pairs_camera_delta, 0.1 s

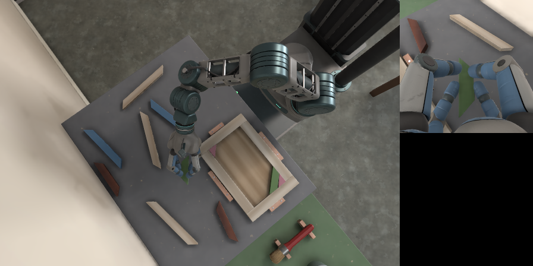R -53 130 921, -4 87 48, -68 -38 63, 32, tips 0 -23 155, 17 0 153, 0 28 157, -28 0 157. Base. Camera 1878, 0 -18 -98

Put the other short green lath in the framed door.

position x=+52 y=-21 z=+5 rotation rx=+0.0 ry=+0.4 rz=+2.0 grip=-15 thumb thumb_x=+0 thumb_y=-1 thumb_z=+0 index index_x=+0 index_y=+0 index_z=+0 middle middle_x=+0 middle_y=-11 middle_z=-5 ring ring_x=+11 ring_y=+0 ring_z=-5 | base forward=+0 left=+0 turn_left=+0.0
